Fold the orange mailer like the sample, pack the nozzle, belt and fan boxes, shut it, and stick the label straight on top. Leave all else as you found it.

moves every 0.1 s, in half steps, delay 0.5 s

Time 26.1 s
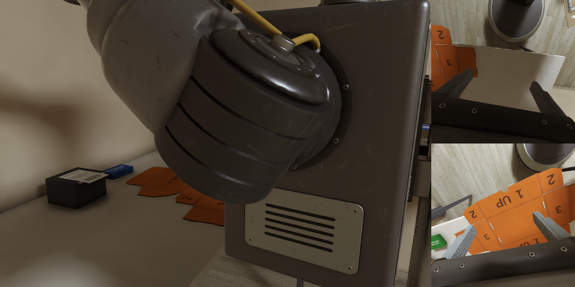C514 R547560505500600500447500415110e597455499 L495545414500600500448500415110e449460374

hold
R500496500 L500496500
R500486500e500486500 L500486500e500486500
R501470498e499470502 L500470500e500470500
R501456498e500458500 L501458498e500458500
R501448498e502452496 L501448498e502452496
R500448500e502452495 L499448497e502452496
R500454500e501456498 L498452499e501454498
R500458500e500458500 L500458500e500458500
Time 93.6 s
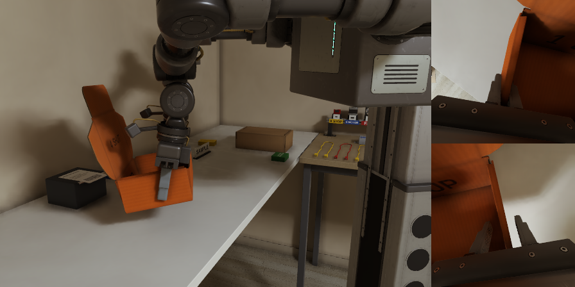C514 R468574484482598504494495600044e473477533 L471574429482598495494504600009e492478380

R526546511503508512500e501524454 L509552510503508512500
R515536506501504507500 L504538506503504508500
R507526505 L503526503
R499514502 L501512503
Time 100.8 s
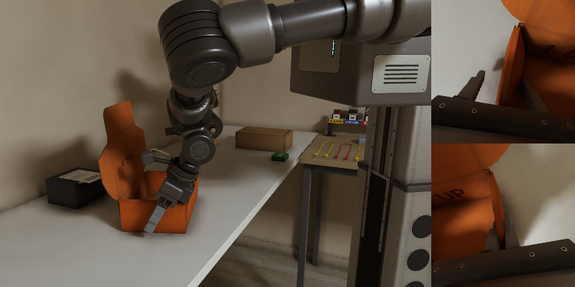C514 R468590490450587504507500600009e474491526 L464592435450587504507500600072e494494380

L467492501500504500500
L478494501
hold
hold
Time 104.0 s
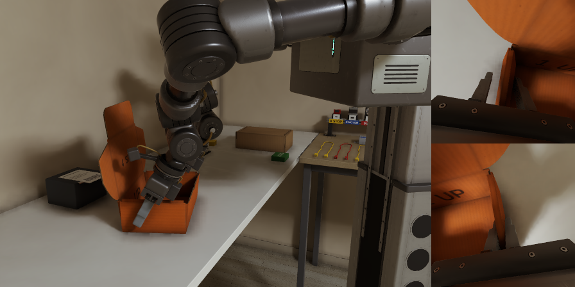C514 R468590490450587504507500600009e474491526 L457590435451587505510500599041e494492380

hold
L500498500500500500497
hold
L499500497500500500497
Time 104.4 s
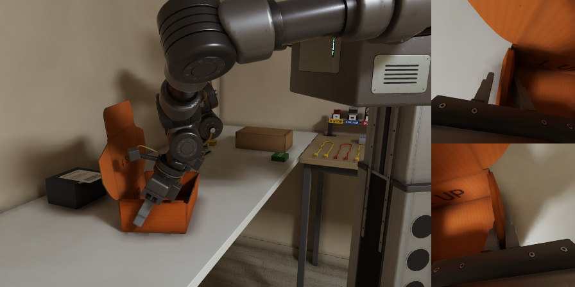C514 R468590490450587504507500600009e474491526 L457590435450587505510500599036e494493380

hold
L500500500500500500497
hold
R502500501 L500500500500500500497
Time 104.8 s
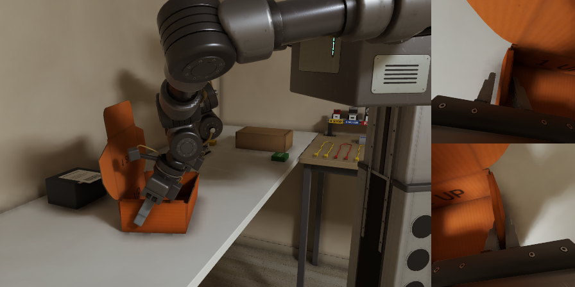C514 R468590490450587504507500600009e474491526 L457590435451587505510500599028e494492380

hold
L500498500500500500497
hold
L500498500500500500497
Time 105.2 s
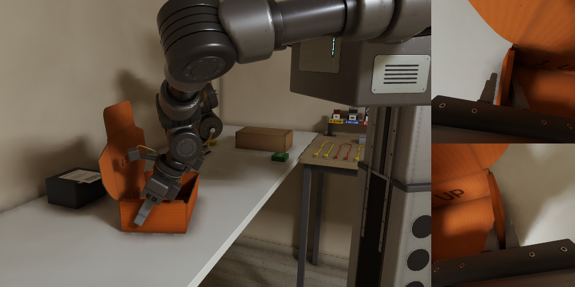C514 R468590490450587504507500600009e474491526 L457590435451587505510500599022e494492380

hold
L501500498499500502497
hold
L501500498500500500497
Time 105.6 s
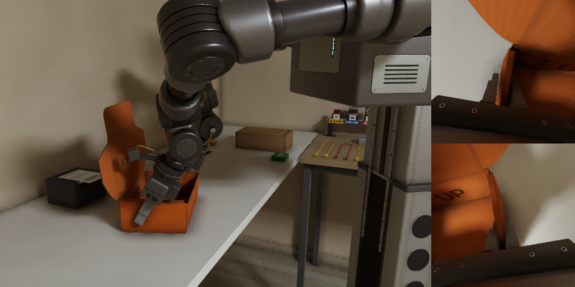C514 R468590490450587504508500600009e474491526 L457590435451587505510500599019e494492380

L500500500
L498500499498500499497
hold
L501500498500500500500
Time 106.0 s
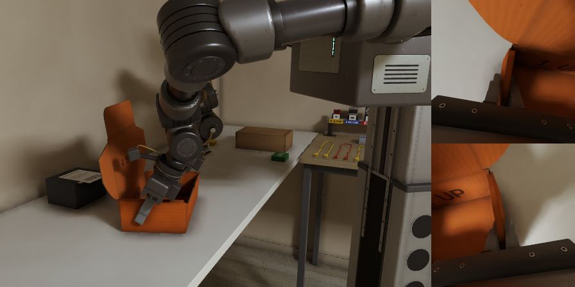C514 R468590490450587504507500600009e474491526 L457590435450587505510500599012e494493380

hold
L501500498500500500497
hold
hold
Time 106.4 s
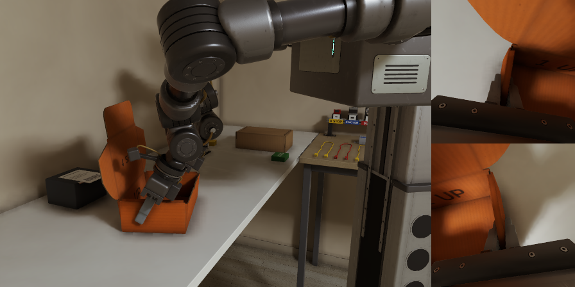C514 R468590490450587504508500600009e474491525 L457590435451587505510500599010e494493380

L500508500502502501500
L498516499502502505500
L496526498501502512500
L492536499502502516500
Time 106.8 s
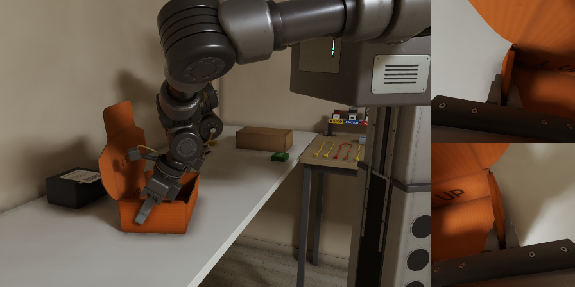C514 R468590490450587504508500600009e474491525 L457590435450587504509501600009e494493381

L493536497501502512500
hold
hold
R496500500500498500535 L495530498500502504535
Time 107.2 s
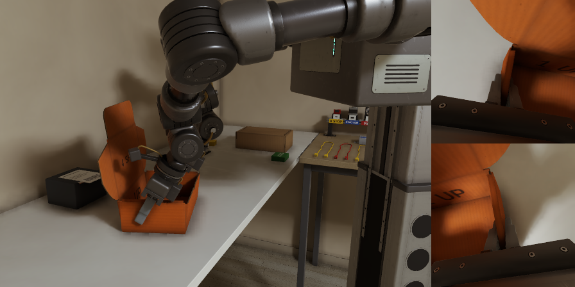C514 R468590490450587505508499600009e474491525 L456590435446584505509500600010e494494380

L496528498501502503500
L496526498
L495518498499502506500
L495500498499502506500
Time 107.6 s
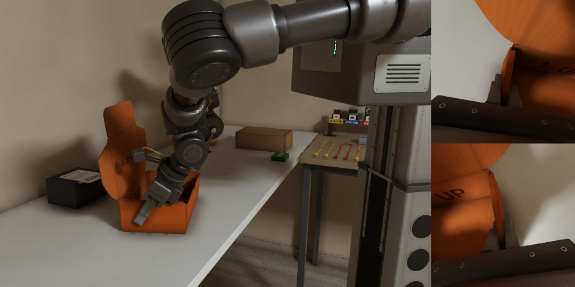C514 R469590490450587505508500600009e474491525 L456590435444583505509500600009e494495380

L496482498498502504500
L496480498501502503500
hold
hold
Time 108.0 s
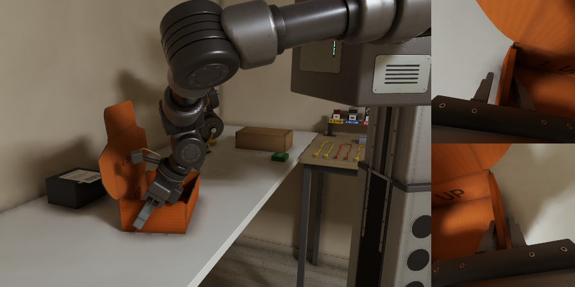C514 R468590490450587504508499600037e474491525 L457591435447585505509500600044e494495380

hold
L500500500499500502500
hold
hold
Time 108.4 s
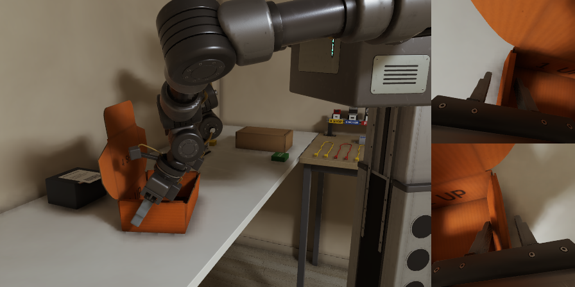C514 R468590490450587504507499600044e473490525 L456589435447585506510500599044e494493379

hold
hold
R500502500
hold
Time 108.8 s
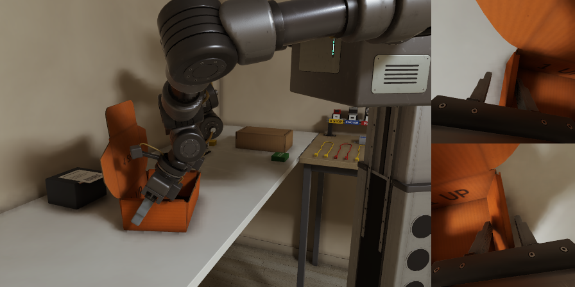C514 R468590490450587504507500600044e473490525 L456589435446584505510500599044e494493379

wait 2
R499502502 L522472501500498485500e495470502
L542442499499498469500e491440500
L554426496497498462500e492426499
L556436492495498461500
L543464482488498462500
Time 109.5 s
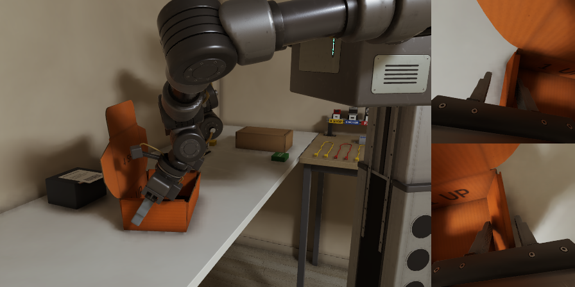C514 R468590490450587504507500600044e474491525 L456588435446584505510500599044e494493379

L526494472482498466500
L511524481486498478500
L503540493491500491500
R500500500 L501532498
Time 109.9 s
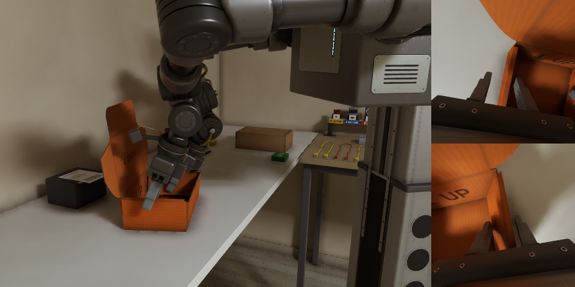C514 R468590490450587504507500600044e474491526 L466576434467594503509500600044e493481379

R498500499500500500536
R496502498 L502522496
R493502501 L502516496
R478502510498502499500 L502514496
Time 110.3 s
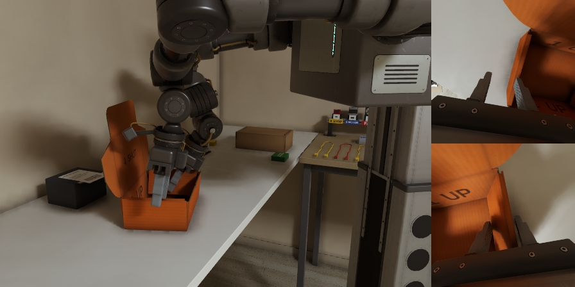C514 R468590490450586504507500600044e474491526 L469577431482598495509507599044e492479383

R465498520
R470498518e502498540
hold
hold
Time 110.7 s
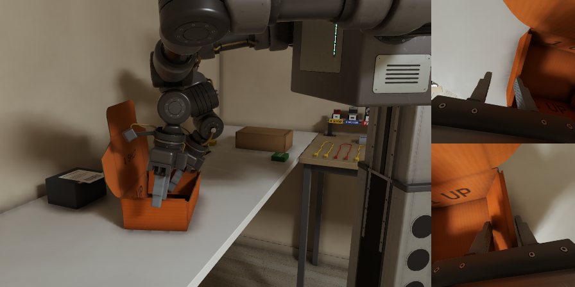C514 R468590490450587504507500600059e474491526 L469577431482598495509506599044e492480382

hold
hold
R500500500500500500497
hold
